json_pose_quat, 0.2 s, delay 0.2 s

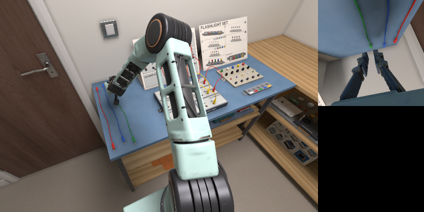R 745 64 71, 80 1 -60, -2 100 0, 18. Base. Camera -8 103 683, 61 -27 -75, -41 -91 0
{"arm": {"position": [0.745, 0.064, 0.071], "rotation": [0.445, -0.008, 0.895, 0.003], "gripper": 0.018}, "base": [0.000, 0.000, 0.000]}

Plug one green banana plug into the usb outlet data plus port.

{"arm": {"position": [0.786, 0.063, 0.048], "rotation": [0.445, -0.007, 0.896, 0.003]}}
